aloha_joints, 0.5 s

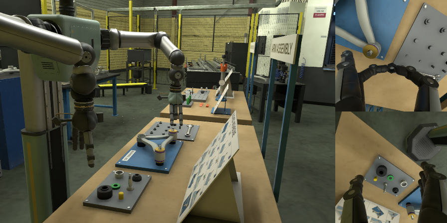R joints 115 74 -131 127 -73 -4 5, 374 -371 148, -1 0 -100, -71 71 1, 126, tips 0 -75 145, 23 74 147, 0 74 147, -23 74 147. L joints 94 43 -111 104 -73 -2 83, 501 238 120, -1 1 -100, -39 92 2, 14, tips 0 18 128, 23 -89 140, 0 -14 130, -23 -89 140. Torso joints 856. Base. Camera 857 -1073 499, -28 93 -24, 96 29 3
[1.637, 0.751, -1.929, 1.812, -1.271, -0.028, 1.452, 0.11, 0.000, 0.018, 0.128, 0.023, -0.089, 0.140, 0.000, -0.014, 0.130, -0.023, -0.089, 0.140, 2.009, 1.295, -2.278, 2.219, -1.275, -0.071, 0.087, 1.00, 0.000, -0.075, 0.145, 0.023, 0.074, 0.147, 0.000, 0.074, 0.147, -0.023, 0.074, 0.147, 0.856, 0.000, 0.000, 0.000]

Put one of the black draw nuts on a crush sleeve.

[1.703, 0.595, -1.976, 1.774, -1.241, 0.041, 2.321, 0.00, 0.000, 0.014, 0.126, 0.023, -0.089, 0.140, 0.000, -0.007, 0.127, -0.023, -0.089, 0.140, 2.035, 1.289, -2.311, 2.221, -1.264, -0.069, 0.089, 1.00, 0.000, -0.075, 0.145, 0.023, 0.074, 0.147, 0.000, 0.074, 0.147, -0.023, 0.074, 0.147, 0.857, 0.000, 0.000, 0.000]
